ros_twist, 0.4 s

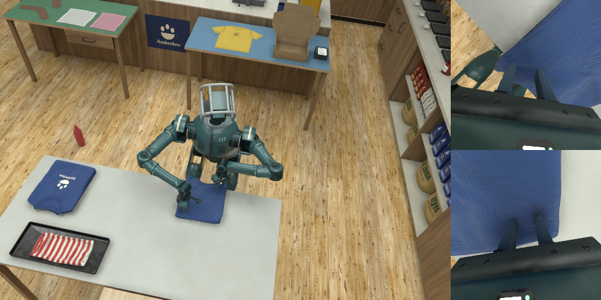R 471 -80 822, 1 0 -100, 100 6 1, 30. L 292 97 863, 1 0 -100, 63 -77 1, 35. Base. Camera 1532 227 2618, -66 -7 -75, -18 98 7

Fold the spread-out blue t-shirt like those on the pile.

right_twist: {linear: {x: 0.000, y: 0.000, z: 0.000}, angular: {x: 0.00, y: 0.00, z: 0.00}}
right_gripper: {position: 0.031}
left_twist: {linear: {x: 0.033, y: 0.015, z: 0.031}, angular: {x: 0.00, y: 0.00, z: -0.27}}
left_gripper: {position: 0.037}
cmd_vel: {linear: {x: 0.000, y: 0.000}, angular: {z: 0.000}}
